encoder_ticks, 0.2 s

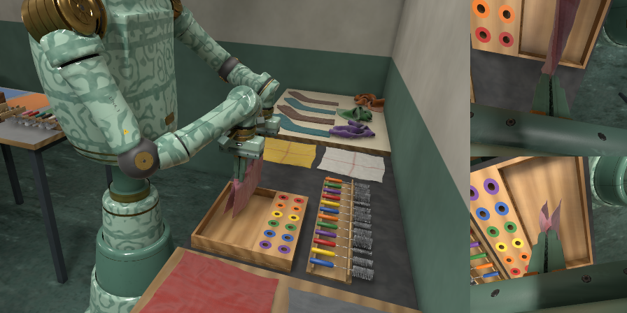R joints 24 3 -43 99 137 150 84, 359 -40 181, 0 0 -100, -99 12 0, 2. L joints 43 31 -64 104 90 -118 4, 382 139 180, -1 1 -100, -99 13 1, 2. Torso joints 500. Base. Camera 512 -873 646, -18 88 -43, 97 22 5
2322,2079,1554,3179,3607,3755,2999,2,2534,2405,1321,3233,3071,706,2088,2,500,0,0,2048

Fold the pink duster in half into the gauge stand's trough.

2323,2080,1554,3179,3607,3755,2998,0,2534,2405,1320,3232,3071,706,2089,0,500,-1,0,2048
